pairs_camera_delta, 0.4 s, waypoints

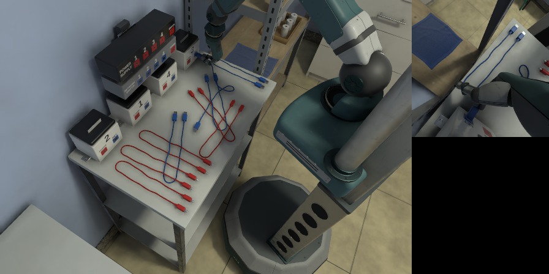R -9 -338 1207, -59 6 81, 57 73 37, 0, tips 74 45 108, 20 46 120, 4 48 119. Base. Camera 841, 5 -56 -82

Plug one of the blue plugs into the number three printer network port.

position x=-7 y=-4 z=+4 rotation rx=+0.4 ry=-0.1 rz=+0.2 thumb thumb_x=+1 thumb_y=+0 thumb_z=+0 index index_x=+1 index_y=-1 index_z=+0 middle middle_x=+0 middle_y=-9 middle_z=-2 | base forward=+0 left=+0 turn_left=+0.0
